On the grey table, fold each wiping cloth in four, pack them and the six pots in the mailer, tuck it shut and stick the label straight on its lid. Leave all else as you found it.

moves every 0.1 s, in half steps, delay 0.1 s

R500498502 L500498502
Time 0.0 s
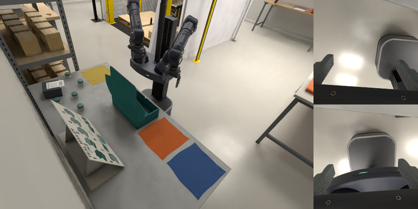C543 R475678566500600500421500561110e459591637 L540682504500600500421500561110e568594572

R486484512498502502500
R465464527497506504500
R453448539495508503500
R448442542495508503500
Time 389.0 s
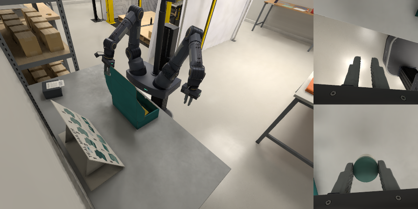C543 R422685519483598488439499579041e469590585 L564675444500600500421500561018e567594520

R580498459e546510481
R578498456e542512479
R579500451e543514473
R576498446498498500500e541516470
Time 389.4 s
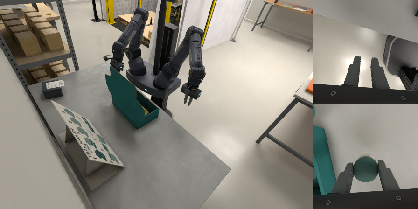C543 R440685510483598488439499579041e479592581 L564675444500600500421500561018e567594520

R574498444498496500500e540520466
R577500438498494498500e539524462
R575502438500494498500
R576502436500494500500
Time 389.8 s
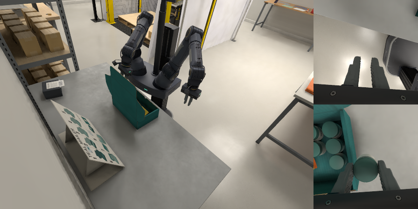C543 R456685498483598487437500578041e488597574 L564676444500600500421500561018e567594520

R571502441498494500500
R564504446
R550508454498496498500
R543514459
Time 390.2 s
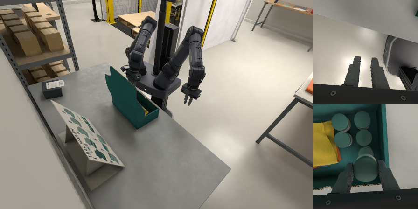C543 R471686485484598486434500575041e495602565 L564675444500600500421500561018e567594520

R530526465500498500500
R523534471
R511524484
R505508495
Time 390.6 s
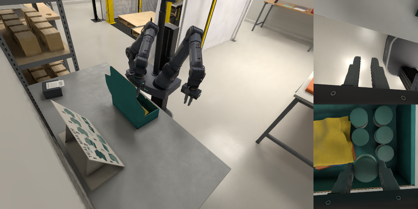C543 R478691476484598487433499574041e498608558 L564675444500600500421500561018e567594520

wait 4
R499498504
hold
R497496504
hold
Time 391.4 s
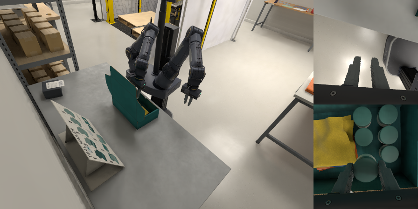C543 R479692476485598486433500574041e498609557 L564675444500600500421500561018e567594520

R499498504
hold
R500508502
R498526502
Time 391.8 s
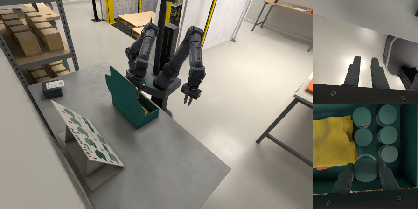C543 R479692476485598486433500574041e498608557 L564675444500600500421500561018e567594520

R496540501
R496542499e511518484
R496538497
R495534495
